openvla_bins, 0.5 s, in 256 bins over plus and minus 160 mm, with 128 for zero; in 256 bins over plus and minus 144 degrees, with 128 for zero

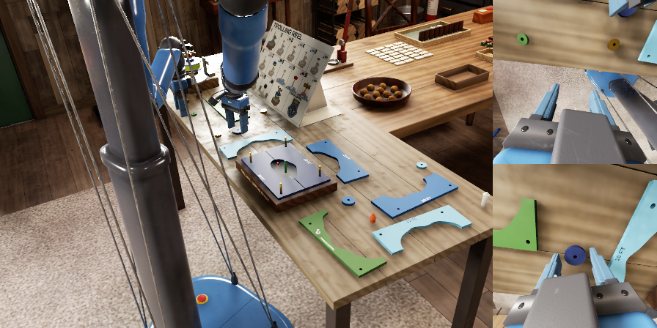R -31 -134 1703, 8 84 54, 72 32 -61, 56. L -227 -193 1672, 9 84 54, 37 48 -80, 59. Base. Camera 830, -8 -84 -54

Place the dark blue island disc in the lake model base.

129 132 130 128 128 128 43 128 128 128 128 128 128 160 128 128 128
